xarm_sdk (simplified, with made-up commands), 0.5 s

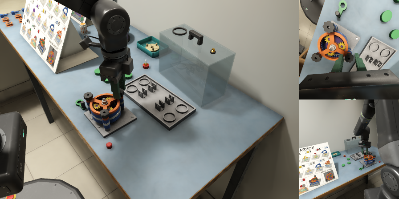R 486 21 86, 0 0 -100, 56 83 0, 32. Base. Camera 407 -542 567, 22 70 -68, 95 -31 -1
arm.set_servo_cartesian([486.1, 20.7, 86.5, -179.9, -0.1, 145.9])
arm.set_gripper_position(248)
base.move(0.0, 0.0, 0.0)

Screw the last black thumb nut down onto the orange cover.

arm.set_servo_cartesian([486.3, 20.2, 86.2, -179.8, -0.2, 169.8])
arm.set_gripper_position(1)
base.move(-0.1, 0.0, 0.0)
